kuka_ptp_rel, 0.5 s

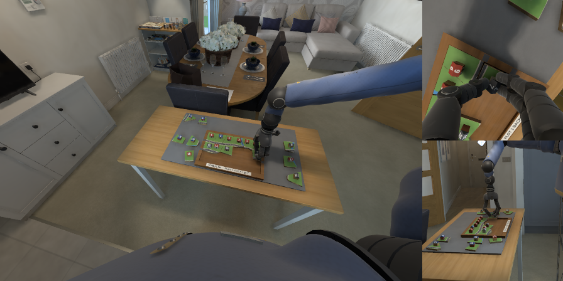R joints 103 48 -126 121 -65 -5 -29, 607 -292 67, -2 -1 -100, -99 -14 2, 13, tips 0 -18 176, 15 16 177, -15 19 178. Torso joints 765. Base. Camera 133 -8 755, 64 -1 -77, -2 -100 0

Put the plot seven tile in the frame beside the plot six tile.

PTP_REL {A1 -1.89, A2 1.40, A3 2.09, A4 -0.73, A5 -0.33, A6 0.42, A7 -3.06}
GRIP(12.7)
SET_thumb({thumb_x 0.0, thumb_y -2.1, thumb_z 1.1})
SET_index({index_x 0.0, index_y 1.1, index_z 1.0})
SET_middle({middle_x 0.0, middle_y 2.2, middle_z 1.0})
SET_torso({t1 2.1})
